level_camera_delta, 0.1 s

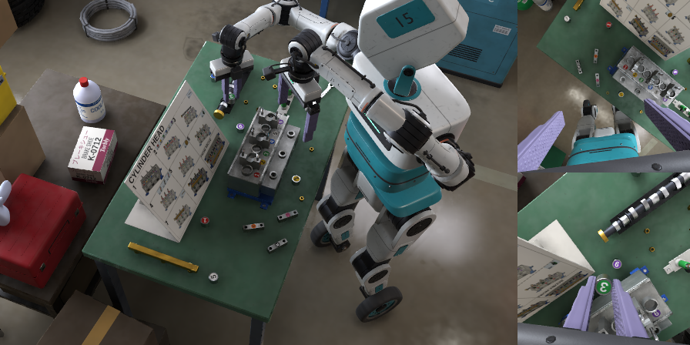R -27 1511 1316, -1 100 0, 90 1 44, 26. L 146 1236 1007, 0 100 0, -45 0 90, 128. Base. Camera 2517, 3 83 56, 100 -4 0

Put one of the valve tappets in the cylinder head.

R528479454499523499474 L500500500500500500500 B500500500
